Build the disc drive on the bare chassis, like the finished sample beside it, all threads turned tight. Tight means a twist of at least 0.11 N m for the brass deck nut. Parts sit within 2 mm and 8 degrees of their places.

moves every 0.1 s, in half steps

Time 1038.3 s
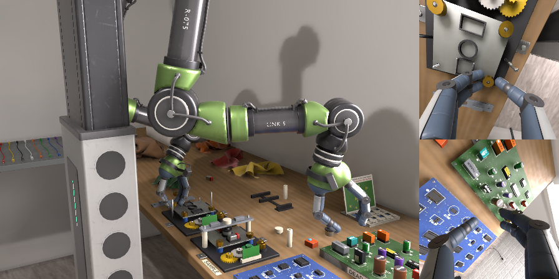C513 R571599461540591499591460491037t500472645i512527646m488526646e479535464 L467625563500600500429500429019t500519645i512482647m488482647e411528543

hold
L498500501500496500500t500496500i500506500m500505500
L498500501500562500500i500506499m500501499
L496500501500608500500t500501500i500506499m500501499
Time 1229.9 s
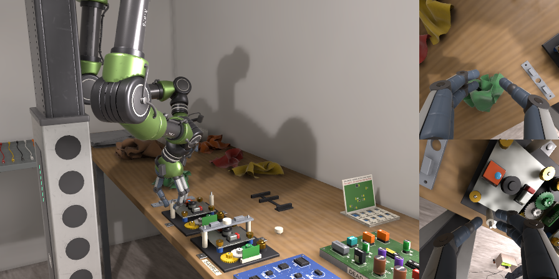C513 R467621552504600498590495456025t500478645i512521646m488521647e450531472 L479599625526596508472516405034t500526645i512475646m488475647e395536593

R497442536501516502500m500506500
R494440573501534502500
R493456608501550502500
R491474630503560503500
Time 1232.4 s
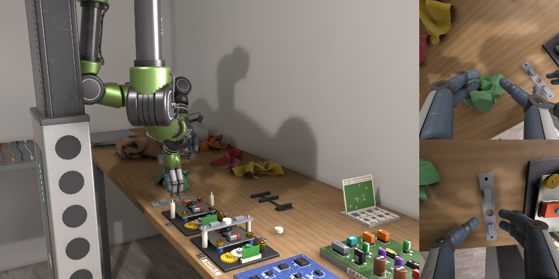C513 R464626589501600498547498412033t500474645i512525646m488525647e462537495 L479599625526596508472516405034t500526645i512475646m488475647e395536593

R499536498500502500500
R500528500t500504500i500496500m500496500
Rt500505500m500495500
R499508498i500496500m500495500
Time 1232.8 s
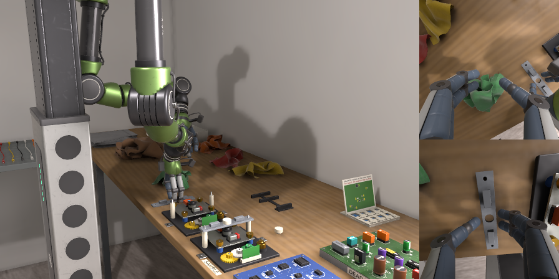C513 R464631589501600498546498411028t500477645i512522646m488522647e463537497 L479599625526596508472516405034t500526645i512475646m488475647e395536593

Rt500505500i500496500m500495500
Rt500505500i500496500m500495500
Rt500505500i500496500m500495500
Rt500499500i500496500m500499500
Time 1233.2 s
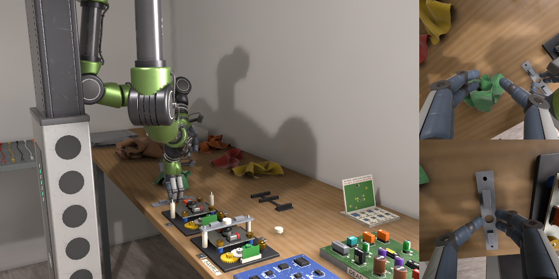C513 R464631589501600499546498411019t500481646i512518646m488518647e463537498 L479599625526596508472516405034t500526645i512475646m488475647e395536593

Rt500499500i500496500
Rt500504499i500499500m500496499
Rt500508498i500498499m500494498
hold
Ri500497499
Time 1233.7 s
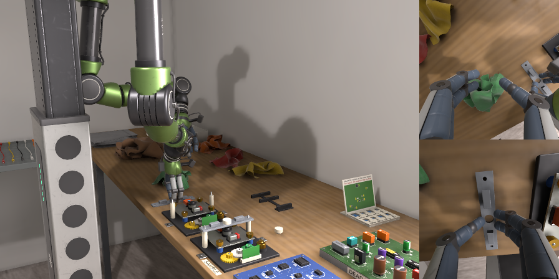C513 R464631589501600499546498411013t500485644i512516646m488515646e463537497 L479599625526596508472516405034t500526645i512475646m488475647e395536593

hold
Rt500503499i500497499m500496499
Rt500503499i500497499m500496499
hold
Rt500505498i500496499m500495499
R499492498
R499472498t500507497i500495498m500493498
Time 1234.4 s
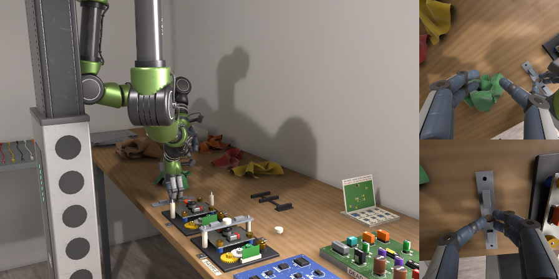C513 R464631589501600498546498411010t500487644i512514646m488514646e463537497 L479599625526596508472516405034t500526645i512475646m488475647e395536593

R502444493
R507416484t500508497i500494498m500492497
R518404465t500509497i500493498
R533406437t500510496m500491497
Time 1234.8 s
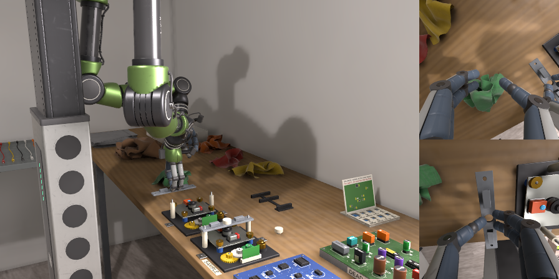C513 R466618586501600499546498411010t500487644i512514646m488514646e461537491 L479599625526596508472516405034t500526645i512475646m488475647e395536593

R548424410t500511495i500492497m500490496
R562452390
R566478384499498498500t500512494i500490496m500489495
R562494390
